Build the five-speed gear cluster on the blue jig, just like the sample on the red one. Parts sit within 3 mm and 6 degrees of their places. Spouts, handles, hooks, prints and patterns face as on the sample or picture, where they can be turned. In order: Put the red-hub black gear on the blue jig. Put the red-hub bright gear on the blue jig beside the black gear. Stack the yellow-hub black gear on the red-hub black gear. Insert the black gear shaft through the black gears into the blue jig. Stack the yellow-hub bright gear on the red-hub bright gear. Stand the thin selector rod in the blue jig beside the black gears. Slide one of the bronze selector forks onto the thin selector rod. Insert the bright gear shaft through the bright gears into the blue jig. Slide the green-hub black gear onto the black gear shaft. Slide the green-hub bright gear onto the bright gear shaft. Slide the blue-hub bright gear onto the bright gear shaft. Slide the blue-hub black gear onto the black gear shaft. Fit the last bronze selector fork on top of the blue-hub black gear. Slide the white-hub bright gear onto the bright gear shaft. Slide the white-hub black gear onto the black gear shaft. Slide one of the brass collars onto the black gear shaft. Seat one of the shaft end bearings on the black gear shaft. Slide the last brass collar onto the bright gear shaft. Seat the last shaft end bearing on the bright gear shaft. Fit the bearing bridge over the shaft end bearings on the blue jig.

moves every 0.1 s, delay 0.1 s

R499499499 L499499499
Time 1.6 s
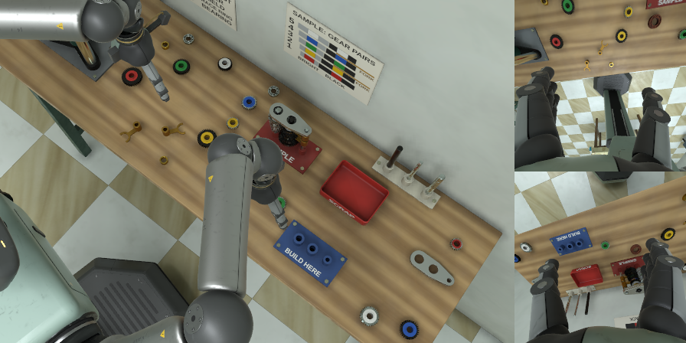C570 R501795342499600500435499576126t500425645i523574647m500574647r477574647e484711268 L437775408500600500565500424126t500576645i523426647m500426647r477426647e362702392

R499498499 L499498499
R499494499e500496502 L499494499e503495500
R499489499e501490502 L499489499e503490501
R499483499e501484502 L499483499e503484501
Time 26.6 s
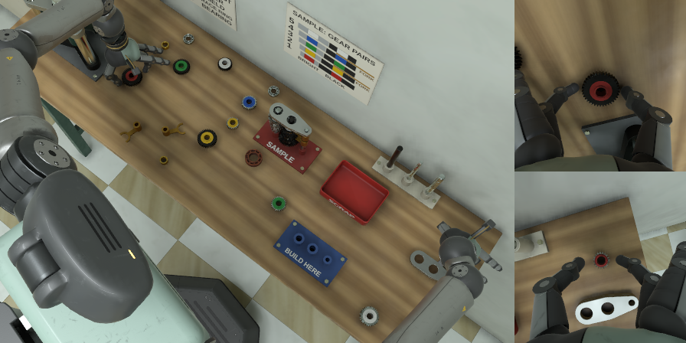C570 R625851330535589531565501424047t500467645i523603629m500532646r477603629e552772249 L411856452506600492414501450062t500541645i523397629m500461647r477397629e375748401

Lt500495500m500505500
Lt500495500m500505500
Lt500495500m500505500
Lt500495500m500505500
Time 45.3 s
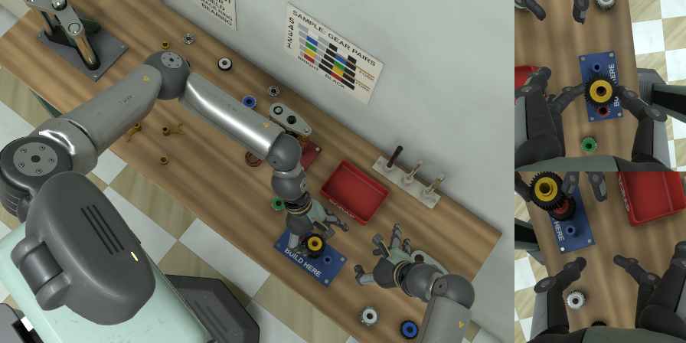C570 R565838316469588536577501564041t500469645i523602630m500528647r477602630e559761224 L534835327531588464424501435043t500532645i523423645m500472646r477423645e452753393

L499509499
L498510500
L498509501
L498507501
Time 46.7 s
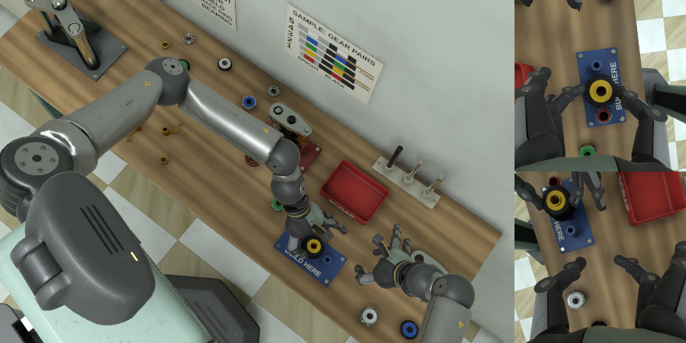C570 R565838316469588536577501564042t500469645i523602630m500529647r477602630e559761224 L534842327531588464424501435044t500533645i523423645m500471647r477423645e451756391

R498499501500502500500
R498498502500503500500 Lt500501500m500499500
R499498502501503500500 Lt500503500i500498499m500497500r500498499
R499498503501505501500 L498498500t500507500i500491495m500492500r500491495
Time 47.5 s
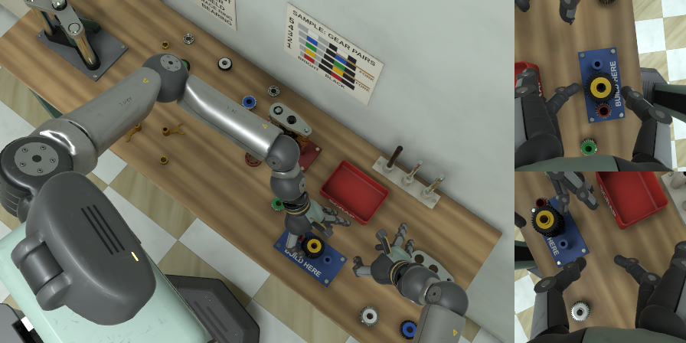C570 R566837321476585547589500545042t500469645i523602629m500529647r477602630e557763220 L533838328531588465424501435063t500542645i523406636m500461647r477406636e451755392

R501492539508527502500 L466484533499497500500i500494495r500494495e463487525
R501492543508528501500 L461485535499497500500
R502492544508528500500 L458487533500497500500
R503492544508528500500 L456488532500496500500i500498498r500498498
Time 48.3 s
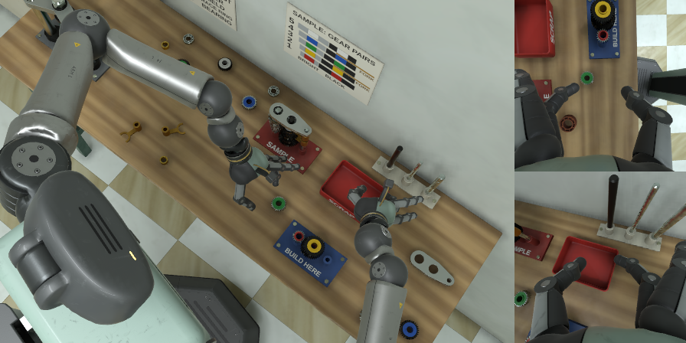C570 R570831358524571566594501465042t500469645i523602629m500529647r477602629e545780230 L501826357535588468432501427064t500542645i523400631m500460647r477400631e413743409

R508500540507528495500e486509544 L474487546500496500500i500497497r500497497
R510504533506528495500e489503548 L481488548500496500500i500497497r500497497
R510506523506528494500e490499550 L486489551500496501500
R508506513505526493500e491495547 L491490551500497501500
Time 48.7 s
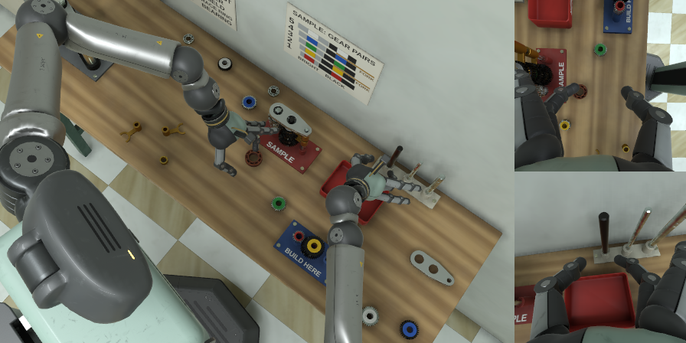C570 R575832374554563556571501430042t500469645i523602629m500529647r477602629e539785249 L490821378537588470436501423064t500542645i523400631m500460647r477400631e395735411

R504503505503516495500 L493494551500496500500
R502500501501506497500 L493500550500496500500
R501499498 L492510546500496500500
L490521541500496500500
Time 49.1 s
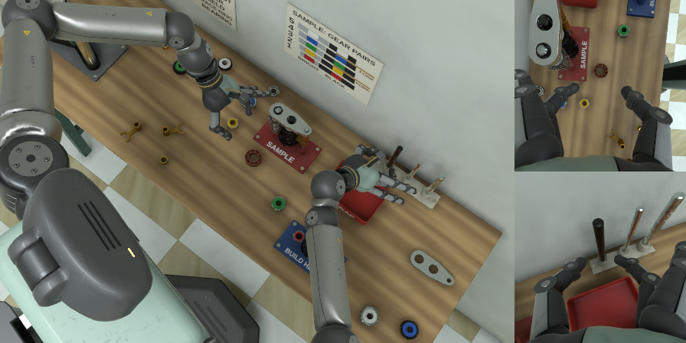C570 R577834376568558546556500417042t500469645i523602629m500529647r477602629e536784261 L487821404539588472441500419064t500542645i523400631m500460647r477400631e389732410

L489533532501496500500
L490542523501496500500
L493545513500496500500
L495544507501496500500e512517498
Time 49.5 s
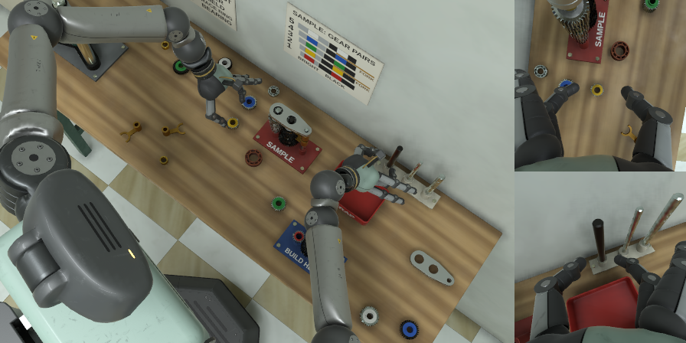C570 R577834376568558546556500417042t500469645i523602629m500529647r477602629e536783261 L483838415540588474446500416064t500542645i523400631m500460647r477400631e392738409

L498536502501496500500
L499523500501496500500
L499512498501497500500
hold
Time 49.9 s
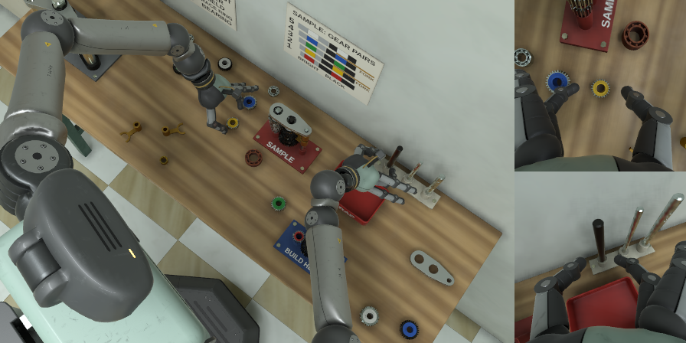C570 R577834376568558546556500417042t500469645i523602629m500529647r477602629e536783261 L482850416541588476450500413064t500542645i523400631m500460647r477400631e394743408

hold
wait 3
R501499498 L501498498
hold
hold
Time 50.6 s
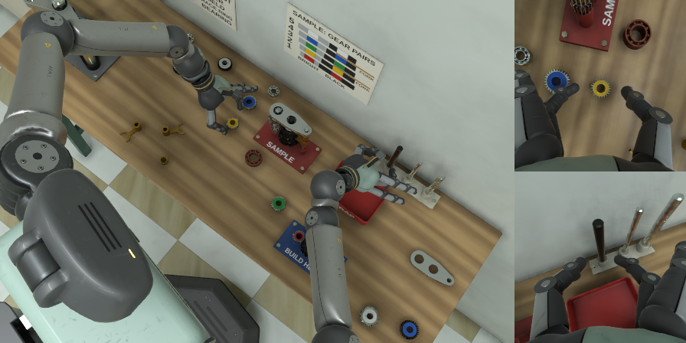C570 R577834376568558546556500417042t500469645i523602629m500529647r477602629e536783261 L482850416541588477450501413064t500542645i523400631m500460647r477400631e394743408

R500499498 L500499498
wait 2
R507504502t500503500m500496500
R513510507t500505500m500495500
R514511508m500494500
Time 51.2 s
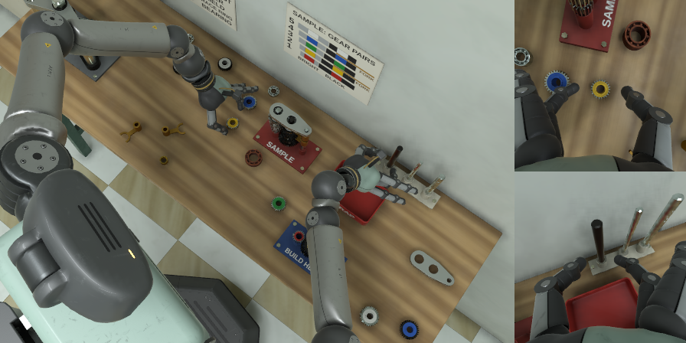C570 R578835376568558546556500417041t500470645i523602629m500528647r477602629e536784262 L482850416541588477450501413064t500542645i523400631m500460647r477400631e394743408

R511509507t500505500m500494500
R509506505t500504500m500495500
R506504502t500504500m500494500
R503501500t500504500m500494500
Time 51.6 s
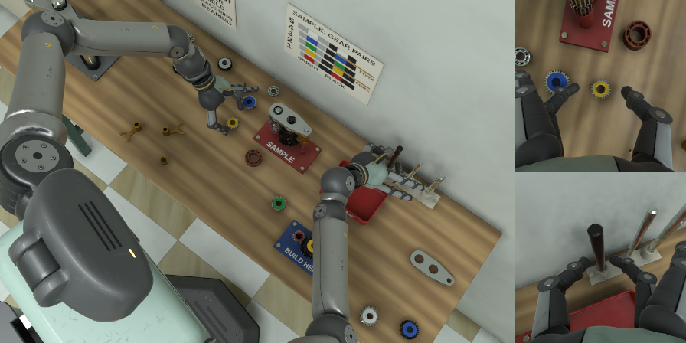C570 R584839380568557546556500417029t500475645i523602629m500521647r477602629e534783267 L483850416541588477450500413064t500542645i523400631m500460647r477400631e394743408

Rt500504500m500494500
R500499499t500504501m500494500
Rt500504501m500494500
Rt500505500m500494500
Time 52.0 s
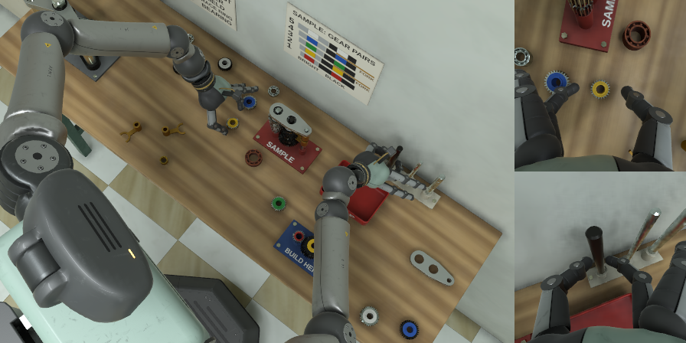C570 R584840380568557546556500417017t500480645i523602629m500514647r477602629e533783268 L482850416541588477450501413064t500542645i523400631m500460647r477400631e394743408

Rt500506500m500494500
Rt500502499m500498499
Rt500507497i500498502m500489494r500498502
Rt500512495i500494505m500480490r500494505
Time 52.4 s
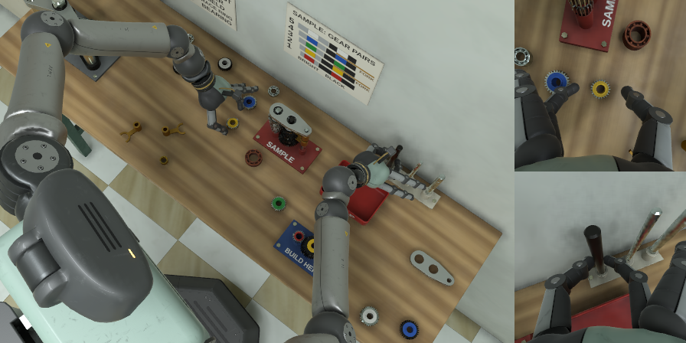C570 R584840380568557546556500417012t500483645i523602629m500512648r477602629e533783268 L482850416541588477450501413064t500542645i523400631m500460647r477400631e394743408

Rt500516493m500475487
Ri500494505r500494505
R499497498i500494505r500494505
R499492498i500493505r500493505
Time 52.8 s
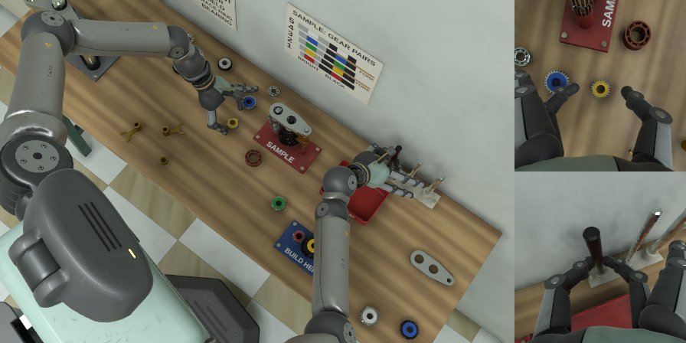C570 R585840380568557546556500417009t500484645i523597634m500510646r477597634e533783268 L483850416541588477450500413064t500542645i523400631m500460647r477400631e394743408

R500485499i500493505r500493505e506496499
R500476498e508494497
R497470495i500495503r500495503e509496493
R486473484500498500500e510500480
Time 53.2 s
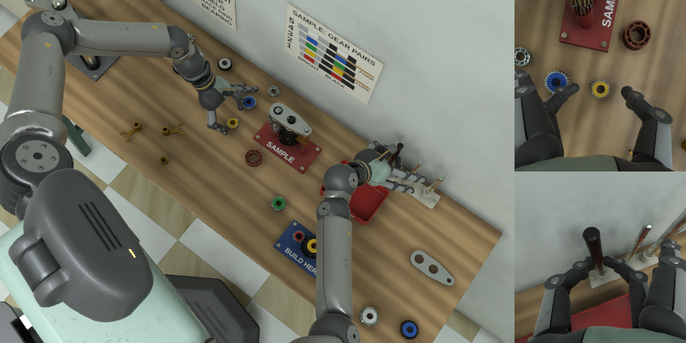C570 R584834380568557546556500417009t500484645i523589640m500510646r477589640e536782266 L483850416541588477450500413064t500542645i523400631m500460647r477400631e394743408

R475479472500496500500e511504467
R469485463500494500500i500497501r500497501e511503459
R467487460500493500500e510501457
R466488460500492500500i500497502r500497502e510498458
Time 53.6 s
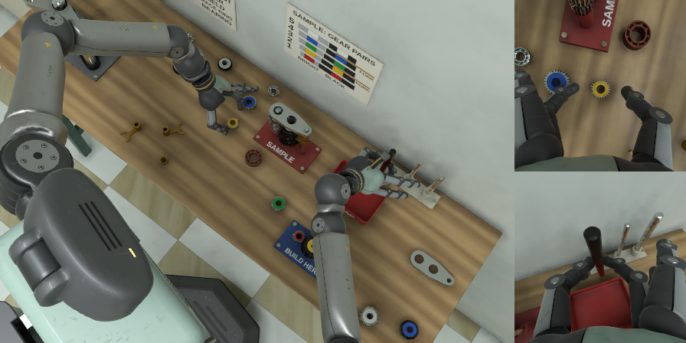C570 R575825370565558549561500420009t500484645i523585642m500510646r477585642e541783252 L482850416541588477450500413064t500542645i523400631m500460647r477400631e394743408

R466490462501492500500i500495502r500495502e509495461
R465491460500492500500e509492462
R465490461500492500500i500498501r500498501e510489466
R465491461500492500500i500498501r500498501e510488469
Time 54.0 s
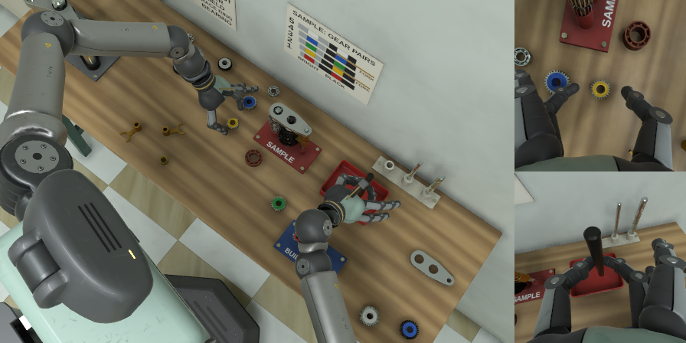C570 R560820354558558557570500428009t500484645i523579644m500510646r477579645e545780234 L482850416541588477450500413064t500542645i523400631m500460647r477400631e394743408

R465491460500492500500e508487472
R465492460500492500500e505488476
R465495461500492500500e501492478
R468499463500493500500e497497478
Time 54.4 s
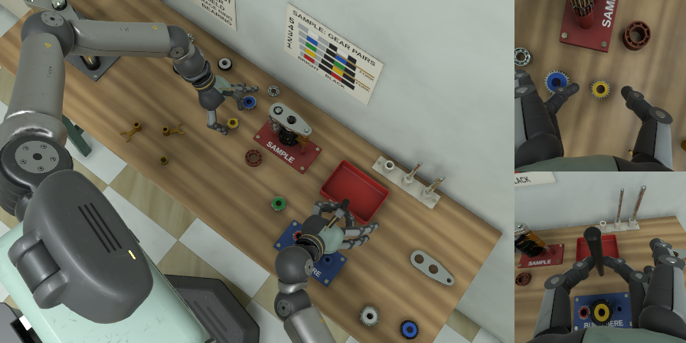C570 R543816335550558564579500438009t500484645i523578645m500510646r477578645e549774219 L483850416541588477450501413064t500542645i523400631m500460647r477400631e394743408

R471503467501493500500e495498477 L500499499
R480508477501492499500e498493479
R488511486500493499500
R495508493500495500500
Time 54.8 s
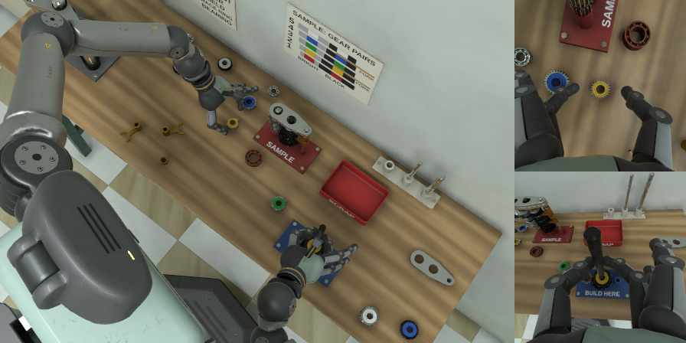C570 R533819323543558570585500448009t500484645i523578645m500510646r477578645e548771210 L482850416541588477450501413064t500542645i523400631m500460647r477400631e395743408

hold
hold
hold
hold
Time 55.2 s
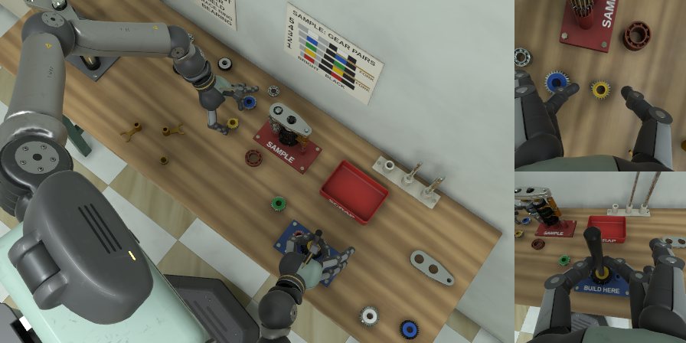C570 R532820323540558571587500450009t500484645i523578645m500510646r477578645e549770209 L483850416541588477450500413064t500542645i523400631m500460647r477400631e395743408

hold
R501501501
R502503502
R502504502500500501500
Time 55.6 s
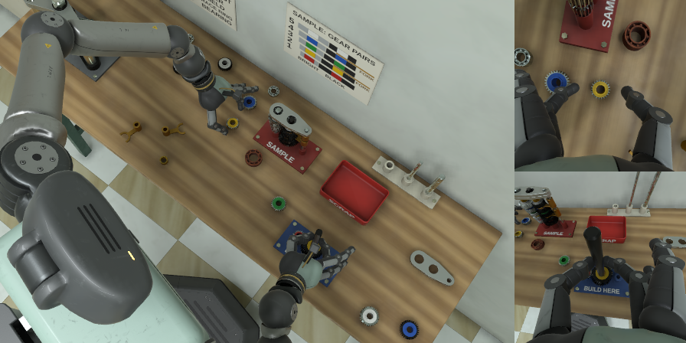C570 R533821323540558571587500450009t500484645i523578645m500510646r477578645e549770209 L483850416541588477450501413064t500542645i523400631m500460647r477400631e395743408

R500506500
R499508498
R498507498
R499503499
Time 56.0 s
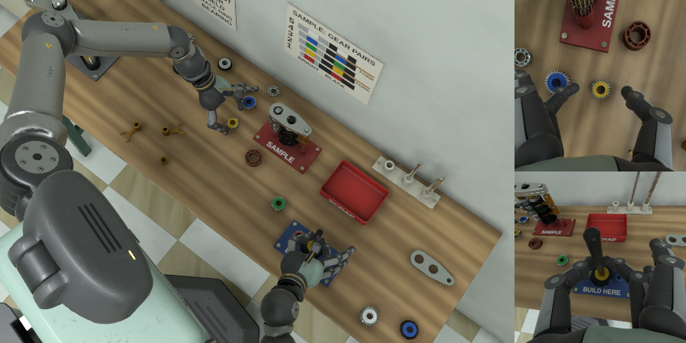C570 R533824324540558571587501450009t500484645i523578645m500510646r477578645e549770209 L483850416541588477450501413064t500542645i523400631m500460647r477400631e395743408

R499501499
hold
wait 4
R498498499
hold
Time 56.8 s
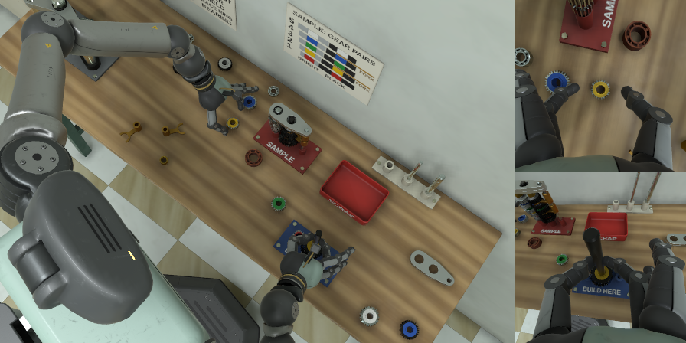C570 R533825324540558571587501450009t500484645i523578645m500510646r477578645e548771209 L483850416541588477450501413064t500542645i523400631m500460647r477400631e395743408

hold
hold
R499505499 L499502499t500497500i500498498m500503500r500498498
R498510499 L499506499t500495500m500505500
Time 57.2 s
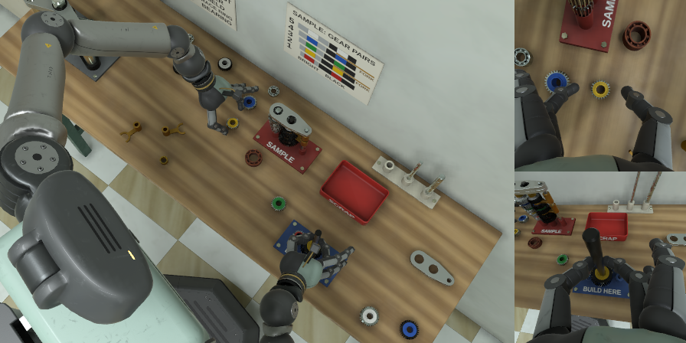C570 R533825324540558571587501450009t500484645i523578645m500510646r477578645e548771209 L483850416541588477450501413064t500542645i523400631m500460647r477400631e395743408

R498512499 L499507498m500505500
R499513499 L500506499t500495500m500505500
R500513498 L500506499t500495500m500505500
R500511499e500502504 L500505499t500495500m500505500
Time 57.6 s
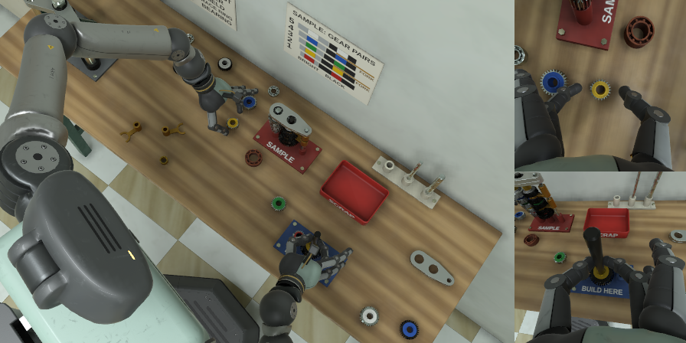C570 R533830324540558571587501450009t500484645i523578645m500510646r477578645e547773210 L483853416541588477450500413055t500537645i523400632m500465647r477400632e396745408

R499512499e500502505 L499504499t500495500m500505500
R499515499e498504505 L499503499t500495500m500505500
R499512499 L500502499t500495500m500505500
R499509498 L500501499t500495500m500505500
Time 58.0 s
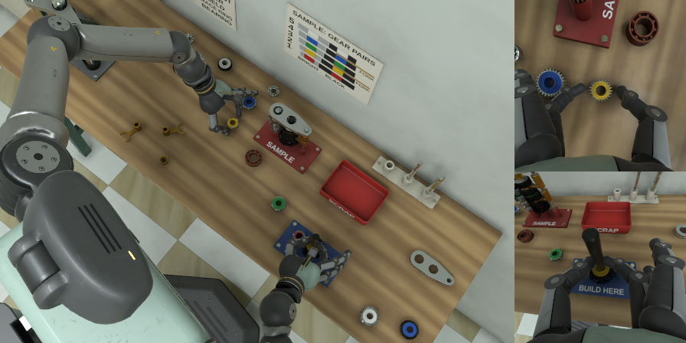C570 R533837324540558571587501450009t500484645i523578645m500510646r477578645e546774211 L483855416541588477450500413043t500532645i523400632m500471647r477400632e397746408

Lt500495500m500505500
Lt500495500m500505500
Lt500495500m500505500
R498499499 Lt500494500m500505500
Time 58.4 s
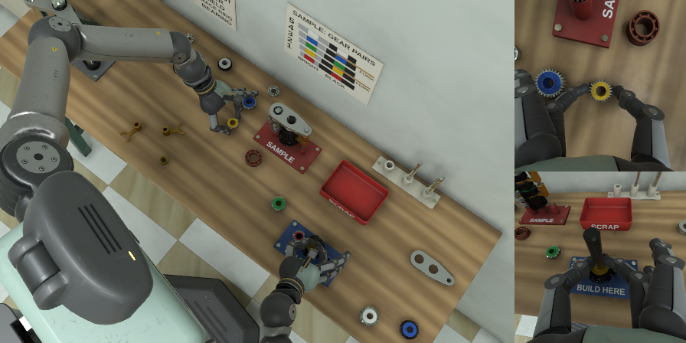C570 R533839324540558571587501450009t500484645i523578645m500510646r477578645e546775211 L483855416541588477450500413034t500528645i523400632m500476647r477400632e397746408

Lt500494500m500505500
Lt500497500m500501500
Lt500494498i500498498m500510497r500498498
Lt500488496i500501501m500519493r500501501
Lt500483494i500504503m500525489r500504503
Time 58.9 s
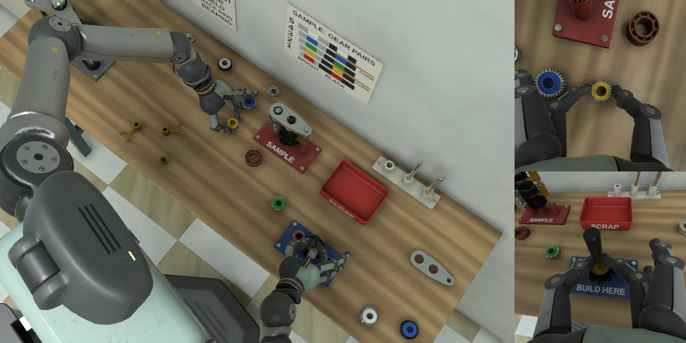C570 R533839324540558571587501450009t500484645i523578645m500510646r477578645e546775212 L483855416541588476450500413027t500525645i523401632m500480647r477401632e397746408

L499499499i500506505r500506505
L499494499t500483494i500507505m500524490r500507505
L499488499t500485495i500507505m500521492r500507505
L500482499t500490497m500514495
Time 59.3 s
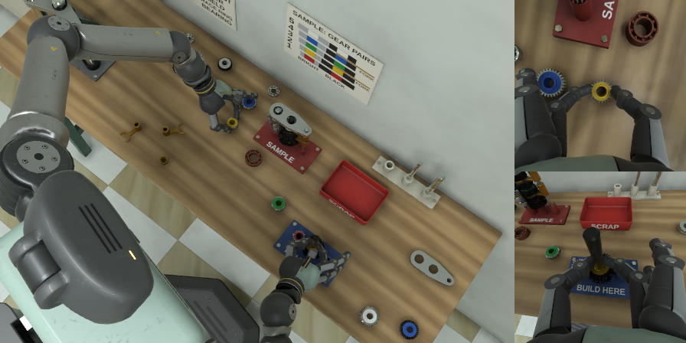C570 R533839324540558571587501450009t500484645i523578645m500510646r477578645e546775212 L483854416541588477450500413025t500524645i523408638m500481646r477407637e396746408

L500480499t500492498i500505503m500511496r500505503
L499486499t500490497m500514495
Lt500489497i500504502m500517494r500504502
Lt500487496i500504502m500520493r500504502
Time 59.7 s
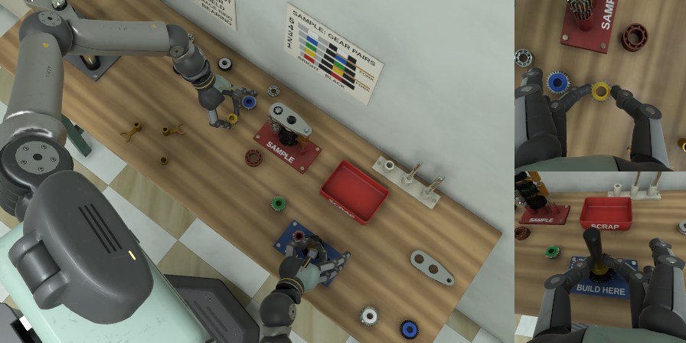C570 R533839324540558571587501450009t500484645i523578645m500510646r477578645e546775212 L482848416541588477450501413026t500524645i523413641m500480647r477413641e394743408

Lt500485495i500504502m500522491r500504502
L500499499t500484495i500504502m500524490r500504502
Lt500483494i500504502m500525489r500504502
Rt500508497m500488495 L500493499500501500500
R498499499t500499500m500499500 L500483498500502500500i500503501r500503501
Rm500501500 L501470496500503500500e496485503
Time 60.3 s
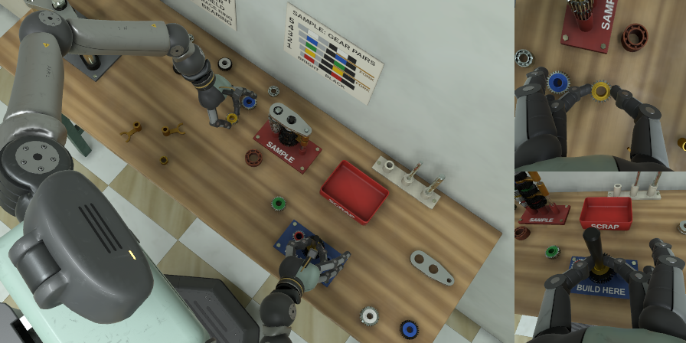C570 R533839324540558571587501450009t500484645i523578645m500510647r477578645e546775212 L483847416541588476450500414025t500524645i523419644m500481647r477419644e394742409

Rt500499500 L502459492500504500500e495481504
Rt500499500m500500499 L505454485500504500500e493480503
R500500499t500498500 L507455475500504500500
R499497495t500495500i500502499m500504499r500502499 L508460466500504500500
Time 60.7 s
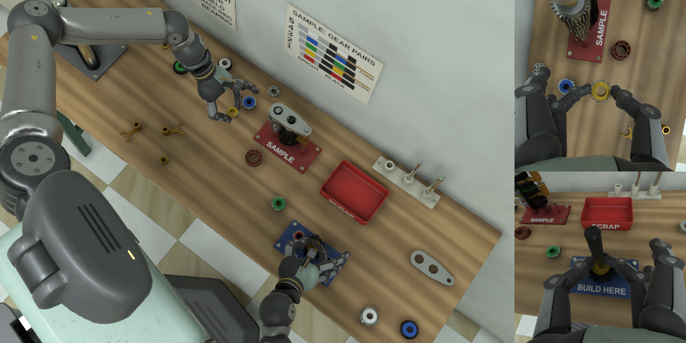C570 R532839324540558571587501450014t500482645i523578645m500514647r477578645e546775212 L484829411540588474445501416025t500523645i523422645m500481647r477422645e389733410

R496491489t500492500i500513493m500511499r500513493 L506470457499504500500
R500488483498498500500i500516490r500517490 L504480450499504500500
R510488480496495502500t500496500i500516490m500506500r500516489 L502488446500504500500
R523492482494491503500t500499500i500512491r500513491e526450478 L503495448500504500500
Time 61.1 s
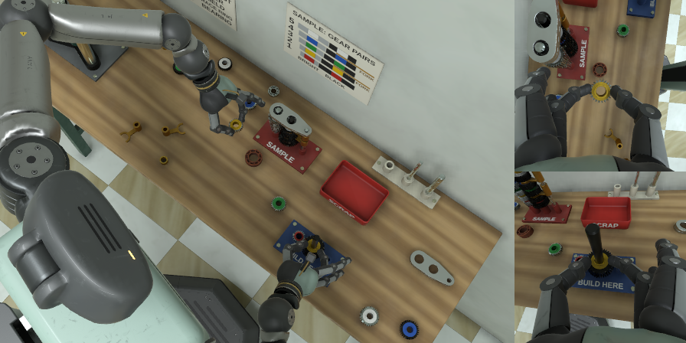C570 R532836320539559571587501451028t500476645i523587640m500521646r477588640e546772208 L486818395539588472441501419025t500523645i523422645m500481647r477422645e388731410

R534499486491489504500i500508494r500509493e527444482 L506499453500504500500
R543504488489488504500i500507495r500506495e520451487 L509501456499504500500
R550506487488486504500e515458492 L515502455499504500500
R551506486487485504500 L522502455500503500500
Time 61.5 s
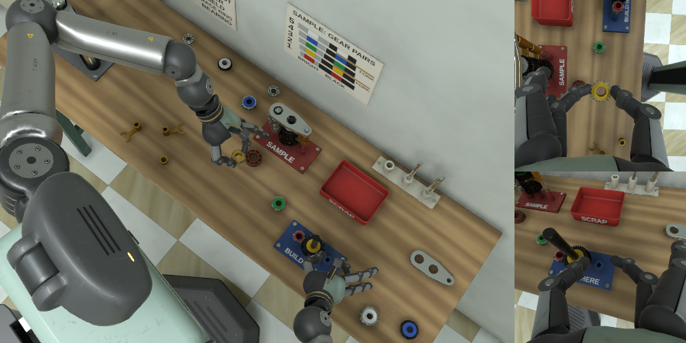C570 R545835314526568568594500465031t500475645i523600631m500523646r477600632e556752200 L489818374537588470436501423025t500523645i523422645m500481647r477422645e392734410

R552503484486485504500r500502498 L531501457500503500500e548511501
R547502483485485503500 L537502460500504500500e555511498
R535500486485485502500r500505496 L541503465500504500500e556511494
R523499491486486501500 L542505467500504500500e555512490
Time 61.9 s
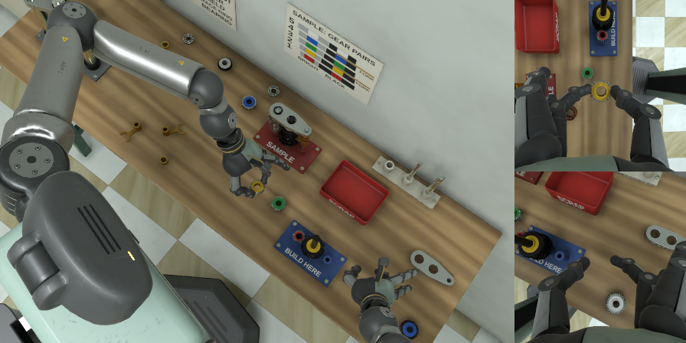C570 R569838307506583556599500489031t500475645i523602629m500523646r477597634e561739202 L504819354534588468431500427025t500523645i523422645m500481647r477422645e417740410

R511498496491491500500 L541509467500504499500e553512486
R502499498 L536514467500504499500
Rr500502498 L528521469500504499500
L519526474500503500500
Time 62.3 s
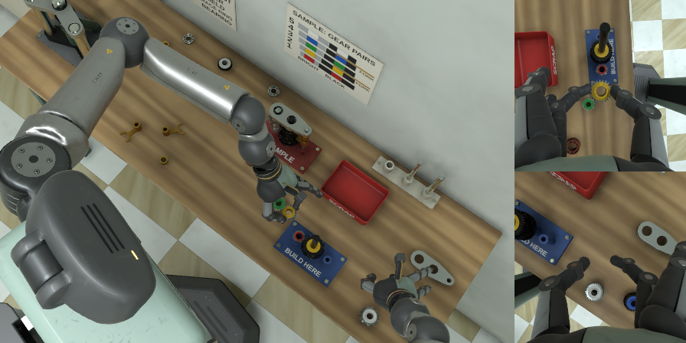C570 R573838305500588547600500500031t500475645i523602629m500523646r477601630e563738205 L522824339532588465427500432025t500523645i523422645m500481647r477422645e438747403

L510526483500503500500
Rr500502498 L503520494500503499500
L499511500500502499500
Rr500503497 L499503501t500486495i500501500m500522491r500501501
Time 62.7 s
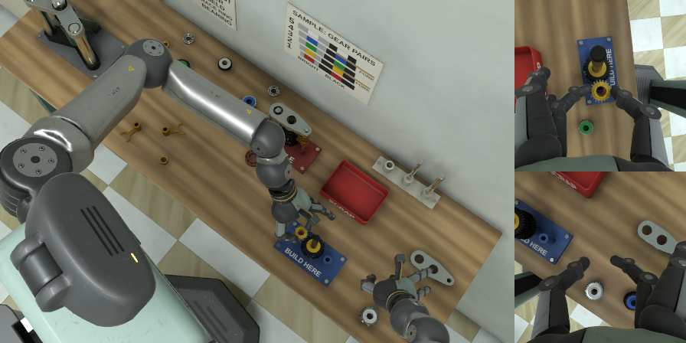C570 R573838305500588547600500500031t500475645i523602629m500523646r477601631e563738205 L526834333531588464424500435025t500523645i523422645m500481647r477422645e443751398

Lt500491498i500502501m500515495r500502501
L498499499t500493498m500512496
L498500499r500501500
L498503501i500499500
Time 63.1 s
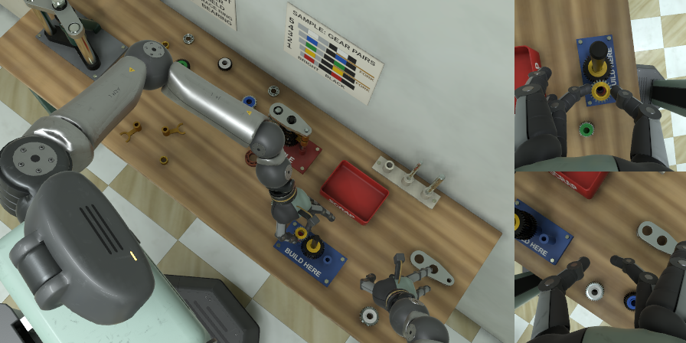C570 R573838305500588547600500500031t500475645i523602629m500523646r477601631e563738205 L526835333531588464424500435026t500524645i523423645m500480647r477423646e443752398

L497507501
L498510501
L499511500
L500509499e504502497
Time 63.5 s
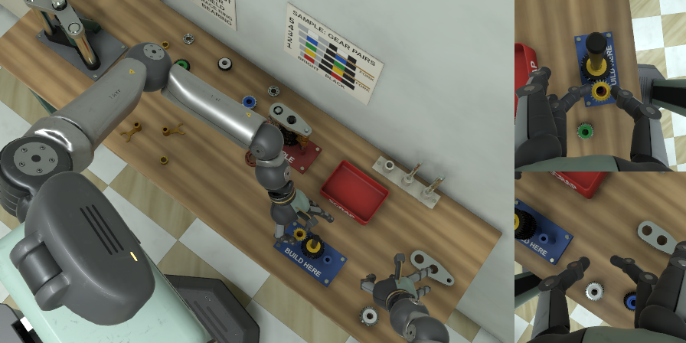C570 R573838305500588547600500500031t500475645i523602629m500523646r477601631e563738205 L526839334531588464424500435026t500524645i523422645m500480647r477423645e443754397

L499506499
hold
hold
hold
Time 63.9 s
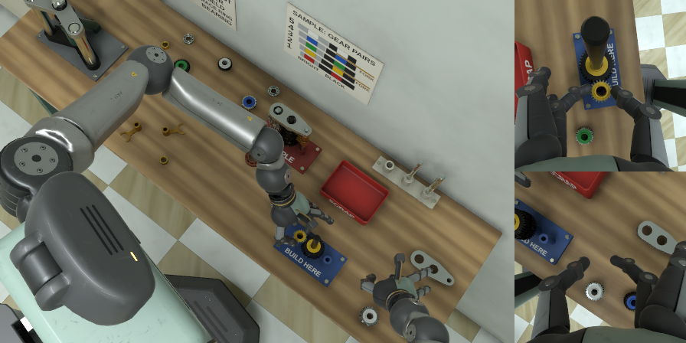C570 R573838305500588547600500500031t500475645i523602629m500523646r477601631e563738205 L526842333531588464424500435026t500524645i523422645m500480647r477423645e443755397

hold
L498499501
L498499502
L498500502
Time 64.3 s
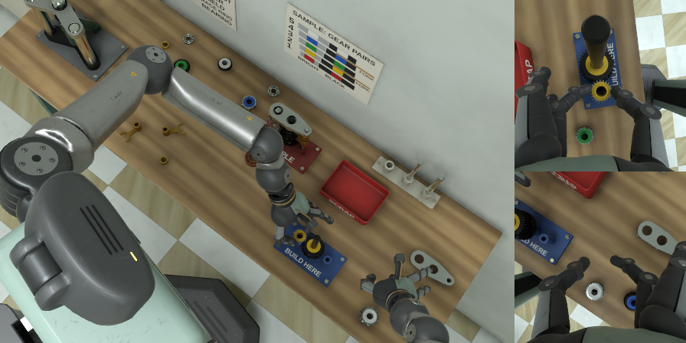C570 R573838305500588547600500500031t500475645i523602629m500523646r477601631e563738205 L526842333531588464424500435026t500524645i523422645m500480647r477423645e443754397

L498500501
L498499500
hold
Rt500498500m500502501 Lt500493498m500510497
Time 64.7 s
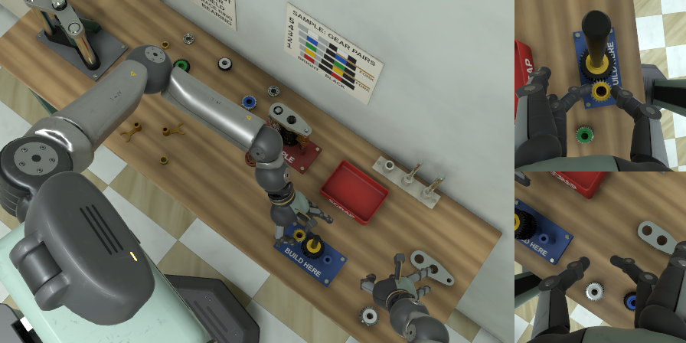C570 R573838305500588547600500500031t500475645i523602629m500523646r477601631e563738205 L526842334531588464424500435026t500524645i523422645m500480647r477423645e443754397

R499499501500501500500t500497500m500504501 L499500500t500498499m500504499
R499498504501503500500t500497500 Lt500501500m500499500
R499497510504509500500 L498500500
R500496517506516499500 Lt500501500m500499500
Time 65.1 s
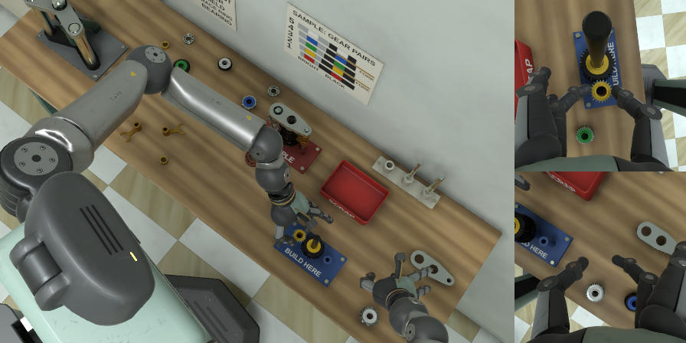C570 R573837306501588548600500496036t500472645i523602629m500526647r477601631e563738205 L526842334531588464424500435029t500526645i523422645m500479647r477423645e443755397

R501496523507517499500 Lm500499500
R501495527506515498500e499517511 Lt500503500m500498500
R501495529505513498500e493531510 Lt500506500i500493496m500492500r500493497
R502494532505514498500e486546511 Lt500508500i500486492m500491500r500484491
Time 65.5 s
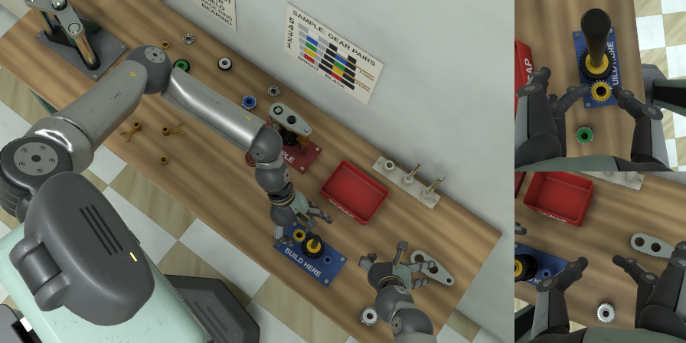C570 R575836317515583554596500473037t500472645i523602629m500527647r477601631e563743208 L526842334531588464424500435032t500527645i523422645m500477647r477423645e443755397

R503494539507518497500e481554519 Lt500505500i500483490r500483491
R505492546508521496500e480553530 L498497500i500487491r500484490
R506491552508523495500e478550540 L498490501i500489492r500489492
R507491555507523494500e474548548 L493486506500502500500i500492494r500494494
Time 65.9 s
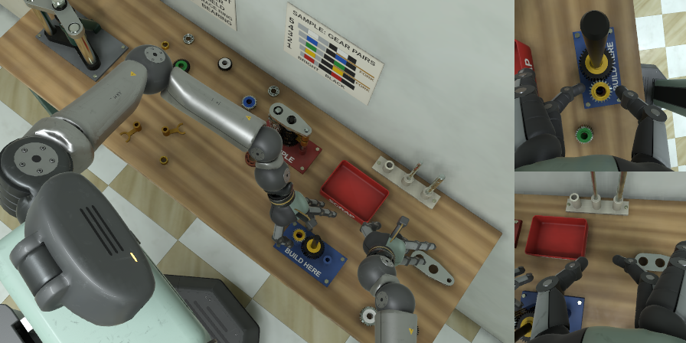C570 R577833335533577555585501448037t500472645i523602629m500527647r477601631e556764215 L525841334531588464424500435046t500533645i523405635m500469647r477403634e442755397

R508492555507523494500e473541554 L482487515500507500500r500496496
R509494553507523493500e476529560 L471492524500513500500i500498498r500497497
R511497550506523492500e482514565 L464496531500520500500r500498498
R513501544505524491500e484503570 L460498535500525500500i500498498
